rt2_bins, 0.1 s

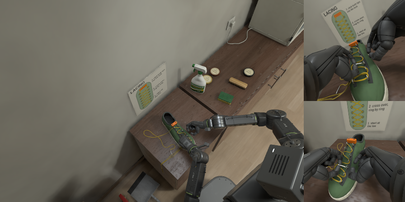R 493 -38 86, -6 70 -71, 100 4 -4, 5, tips 15 27 91, 15 52 92, 5 36 62, -8 34 55, -18 32 50. L 492 9 74, 44 -22 -87, -89 -21 -40, 0, tips 15 -32 90, 17 -44 91, 6 -38 54, -9 -35 49, -18 -35 44. Base. Camera 193 322 1295, 46 -22 -86, -59 -80 -10

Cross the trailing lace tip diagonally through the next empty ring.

0 128 129 128 127 125 128 239 128 128 128 128 128 128 128 128 128 128 128 128 128 128 128 129 127 128 126 128 128 255 128 128 128 128 128 128 128 128 128 128 128 128 128 128 128 128 128 128
